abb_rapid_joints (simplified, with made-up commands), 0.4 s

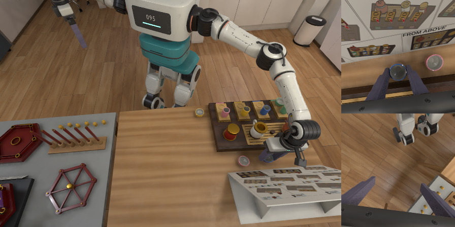R joints 132 73 -99 120 -63 110 -99, 325 -326 301, 0 0 -100, 51 86 0, 128. L joints 75 76 -87 46 -84 79 -1, 382 709 41, 0 0 -100, 51 -86 0, 46. Torso joints 311. Base. Camera 793 468 783, -47 -29 -83, -48 88 -3
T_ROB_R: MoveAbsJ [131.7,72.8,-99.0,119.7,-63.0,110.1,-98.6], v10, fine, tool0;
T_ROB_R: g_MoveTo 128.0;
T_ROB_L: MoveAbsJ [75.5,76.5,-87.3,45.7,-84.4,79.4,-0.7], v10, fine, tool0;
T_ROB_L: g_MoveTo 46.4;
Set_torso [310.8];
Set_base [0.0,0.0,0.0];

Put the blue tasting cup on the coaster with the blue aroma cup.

T_ROB_L: MoveAbsJ [84.8,83.6,-82.8,54.0,-91.6,91.3,1.0], v300, fine, tool0;
T_ROB_L: g_MoveTo 36.4;
Set_base [0.2,0.0,0.0];
